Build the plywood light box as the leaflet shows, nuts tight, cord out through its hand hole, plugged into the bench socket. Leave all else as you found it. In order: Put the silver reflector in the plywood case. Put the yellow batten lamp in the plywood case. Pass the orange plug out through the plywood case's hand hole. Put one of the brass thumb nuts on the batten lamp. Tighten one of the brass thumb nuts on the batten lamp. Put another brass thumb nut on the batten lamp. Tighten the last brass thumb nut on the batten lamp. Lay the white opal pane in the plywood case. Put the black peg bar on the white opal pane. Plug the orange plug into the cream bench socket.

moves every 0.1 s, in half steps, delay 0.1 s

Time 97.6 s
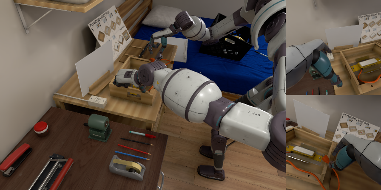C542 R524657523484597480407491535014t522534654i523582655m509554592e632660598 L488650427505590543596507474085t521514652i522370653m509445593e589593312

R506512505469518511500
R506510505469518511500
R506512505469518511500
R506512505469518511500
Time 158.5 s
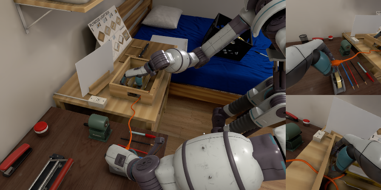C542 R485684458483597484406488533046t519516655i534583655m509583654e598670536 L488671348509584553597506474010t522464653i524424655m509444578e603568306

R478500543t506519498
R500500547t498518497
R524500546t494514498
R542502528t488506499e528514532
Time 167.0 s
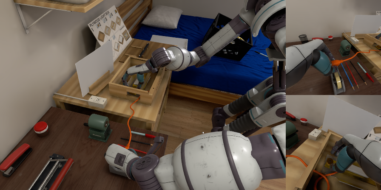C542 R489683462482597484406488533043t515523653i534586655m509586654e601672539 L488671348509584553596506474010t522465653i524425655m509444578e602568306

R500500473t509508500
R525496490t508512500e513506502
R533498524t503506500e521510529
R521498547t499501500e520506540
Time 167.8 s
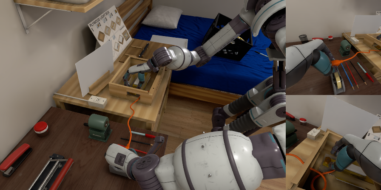C542 R490684466482597484406488533038t518528653i534586655m509586654e603672542 L488671348509584553597506474010t522465653i524425655m509444578e603568306

R485502459
R483502460t508503500
R502500470t513507500e493500483 Lt503477493
R524496488t513511500e510506503
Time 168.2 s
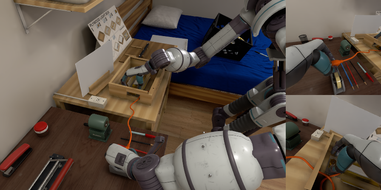C542 R489683459482597484406488533040t520526653i534586655m509586654e600672537 L488671348509584553597506474010t522465653i524425655m509444578e603568306

R531498523t505506499e523510525
R520498549t499501500e523508539
R497502546t497498500e509500531
R477506522t497498500
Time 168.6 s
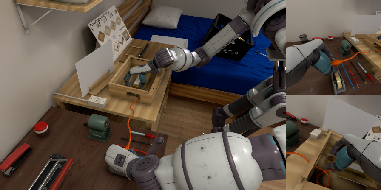C542 R492683466482597484407488533034t523531653i534586655m509586654e604673543 L488671348509584553596506474010t522465653i524425655m509444578e602568306

R475504492
R486504470
R487502460
R483502458t508502501
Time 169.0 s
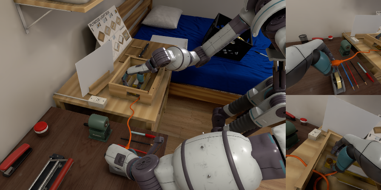C542 R489684463482597484406488533038t510527652i534586655m509586654e601672540 L488671348509584553596506474010t522465653i524425655m509444578e602568306

R503500472t514503502
R525500486t517505502e513508502
R524500497t515507501
Rt503502500
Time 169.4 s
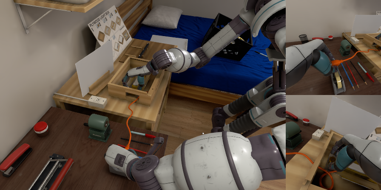C542 R491684460482597484406488533035t525531654i534586655m509586654e602673539 L488671348509584553597506474010t522465653i524425655m509444578e603568306

Rt497500499
R500500500t495498499
hold
hold
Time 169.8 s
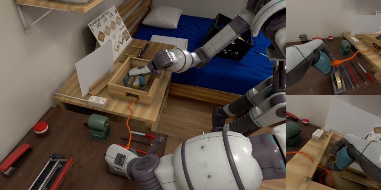C542 R492683460482597484407488533036t522530653i534586655m509586654e602673539 L488671348509584553597506474010t522465653i524425655m509444578e603568306

Rt499500500
hold
hold
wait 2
R497502501499474493500t500502500i500497500m500498500
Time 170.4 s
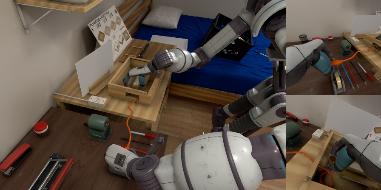C542 R492683460482597484407488533036t521530653i534586655m509586654e602673538 L488671348509584553597506474010t522465653i524425655m509444578e602568306

R495504502498450486500i500498500m500499500
R490504506497444483500t501511498i499494499m500495499
R493504505497450485500t500501500i500497500m500498500e468464549
R495502504498470490500t500503500i500495500m500495500
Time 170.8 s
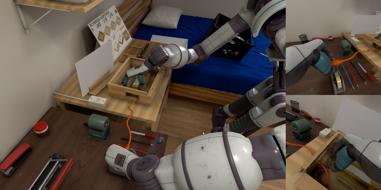C542 R491685460497598481400497502027t522535652i533582654m509583654e597667549 L488671348509584553597506474010t522465653i524425655m509444578e602568306

R497498501497488496500t499496501i500496500m500493500
Ri500495500m500495500
Ri500495500m500495500
Rt500502500i500499500m500499500
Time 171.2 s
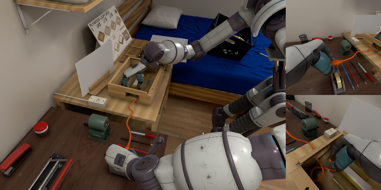C542 R491684460501598480400500493025t521532653i534577655m509579655e596665550 L488671348509584553597506474010t522465653i524425655m509444578e602568306

Rt501511498i499497499m500495498
Rt502523494i498492497m499490496
Rt503532489i498486495m499485493
Rt503531489i498485494
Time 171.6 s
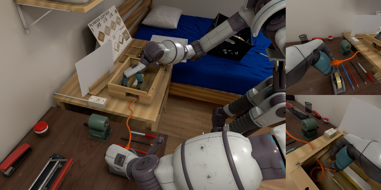C542 R491684460501598479400500493018t522537653i533576654m509575653e596666550 L488671348509584553597506474010t522465653i524425655m509444578e602568306

R500502500501504498500t503531489i498483494m499487495
R500500500500520500500
R500500500500536500500
R503502499500544500500m500490496
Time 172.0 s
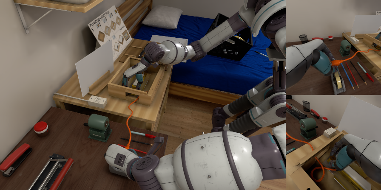C542 R491684460500598479400500502015t521538652i534575654m508573653e597668546 L488671348509584553597506474010t522465653i524425655m509444578e602568306

R501502498502548501500
R500502500502548501500t506528490i496485494m500490496e504512448
R500502500501548498500t507526491i496486495
R502502501501548498500t509525492e492502453
